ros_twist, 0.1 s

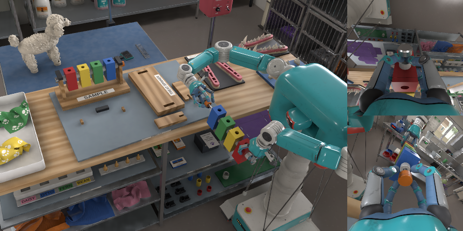R 448 -271 178, -8 98 -17, 97 4 -24, 37, tips 0 -25 123, 26 0 124, 0 26 123, -26 0 123. L 425 52 133, 3 -29 -96, 65 73 -20, 36, tips 0 9 121, 10 0 123, 0 -40 123, -39 0 122. Base. Camera 1200 731 1256, -36 -63 -69, -89 45 6

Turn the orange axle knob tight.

right_twist: {linear: {x: 0.000, y: 0.000, z: 0.000}, angular: {x: 0.00, y: 0.00, z: 0.00}}
right_gripper: {position: 0.030}
right_thumb: {thumb_x: 0.000, thumb_y: 0.049, thumb_z: 0.001}
right_index: {index_x: -0.040, index_y: 0.000, index_z: 0.000}
right_middle: {middle_x: 0.000, middle_y: -0.046, middle_z: 0.000}
right_ring: {ring_x: 0.050, ring_y: 0.000, ring_z: 0.000}
left_twist: {linear: {x: 0.000, y: 0.000, z: 0.000}, angular: {x: 0.00, y: 0.00, z: 0.00}}
left_gripper: {position: 0.021}
left_thumb: {thumb_x: 0.000, thumb_y: 0.000, thumb_z: 0.000}
left_index: {index_x: 0.000, index_y: 0.000, index_z: 0.000}
left_middle: {middle_x: 0.000, middle_y: 0.000, middle_z: 0.000}
left_ring: {ring_x: 0.000, ring_y: 0.000, ring_z: 0.000}
cmd_vel: {linear: {x: 0.000, y: 0.000}, angular: {z: 0.00}}
